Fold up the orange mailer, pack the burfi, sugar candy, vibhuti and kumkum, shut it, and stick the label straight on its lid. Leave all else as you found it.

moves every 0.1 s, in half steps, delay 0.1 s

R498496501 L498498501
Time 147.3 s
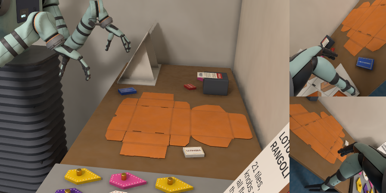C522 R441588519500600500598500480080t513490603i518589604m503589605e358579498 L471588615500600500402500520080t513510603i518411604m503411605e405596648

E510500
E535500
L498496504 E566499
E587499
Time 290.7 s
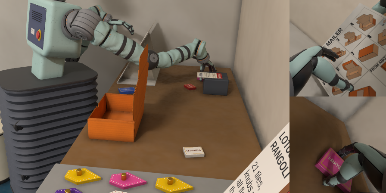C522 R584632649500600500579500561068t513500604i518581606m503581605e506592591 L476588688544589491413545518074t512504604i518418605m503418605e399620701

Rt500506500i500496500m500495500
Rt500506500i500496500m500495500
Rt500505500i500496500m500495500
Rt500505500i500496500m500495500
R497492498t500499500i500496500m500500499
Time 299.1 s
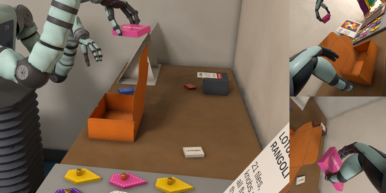C522 R488540488543589485562483576052t513509605i518573606m504573605e424567465 L451588564529589465442545568074t512504604i518418605m503418605e398620623

hold
hold
hold
R462504527
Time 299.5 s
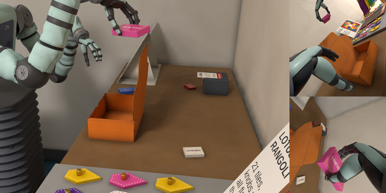C522 R488540488543589485562482576052t513509605i518573606m504573605e424567465 L451588564529589465442545568074t512504604i518418605m503418605e398620623

R428516552498496500500
R420528556496486502500
R430542553496476506500e483536489
R451566546497472508500e484554505
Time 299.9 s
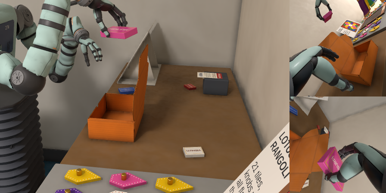C522 R477544497543589486559484579052t514509605i518573606m504573605e420571461 L451588564529589465442545568074t512504604i518418605m503418605e398620623

R473584536495472508500e481570517
R488594527495472508500e478576530
R499596520495472508500e477576536
R503598516495472508500e475572540
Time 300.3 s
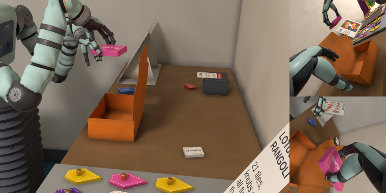C522 R470562505541591491542490590052t514509605i518573606m504573605e416585464 L451588564529589465442545568074t512504604i518418605m503418605e398620623

R505598516494472506500e473566542
R505596516494472506500e473556542
R505596514494474506500e473550540
R505596512496482504500e469550544
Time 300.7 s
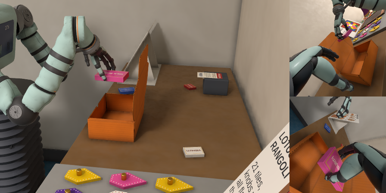C522 R471585508537593496522495597052t514509605i518573606m504573605e410600473 L451588564529589465442545568074t512504604i518418605m503418605e398620623

R505596510498490502500e464550549
R504598506e460544533
R504598504498500500500e459538511
R504598500e462530495
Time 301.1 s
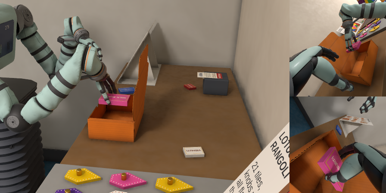C522 R473607510535594498512497599052t514509605i518573606m504573605e402611481 L451588564529589465442545568074t512504604i518418605m503418605e398620623

R504592500e465522489
R502562498e477512488
R500530498e489504487
R498516500
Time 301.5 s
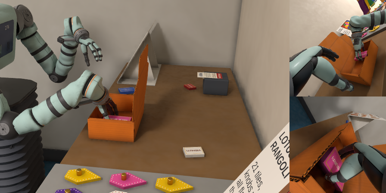C522 R474627510535594498513498599052t514509605i518573606m504573605e394616480 L451588564529589465442545568074t512504604i518418605m503418605e398620623

R498514500
R498508500t501531493
Rt500524496i499485499m500490499 L500498506502502500500
Rt500508500i500495500m500497500 L518508531512508497500
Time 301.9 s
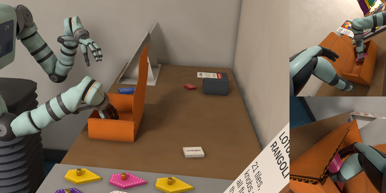C522 R474630510535594498513498599052t514509605i518573606m504573605e393617479 L451588564529589465442545568074t512504604i518418605m503418605e398620623

Rt500499500i500501500m500501500 L536520557524514496500
Rt500499500m500501500 L545524571528516496500e518474553
Rt500499500i500502500m500502500 L548524573528516496500e515476545
Rt500499500i500502500m500502500 L545526571530516496500e515474541
